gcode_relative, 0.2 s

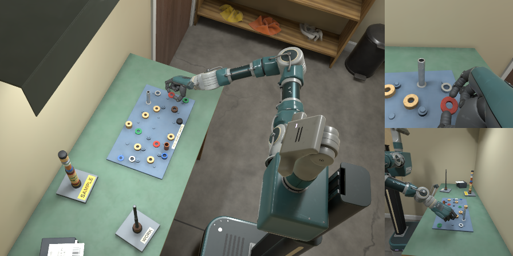R 512 -461 57, 35 32 -88, 80 -59 10, 14, tips 18 27 106, 17 67 108, 6 45 65, -10 42 57, -22 41 52. Camera 335 460 1332, 3 -52 -85, -97 -22 10

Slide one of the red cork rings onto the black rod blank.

G91 G1 X-1.8 Y42.4 Z20.2 A-0.4 B0.9 C4.4 S10.6
M100 (ring) 0.1 -1.4 1.8
M100 (little) 0.8 -0.5 1.2
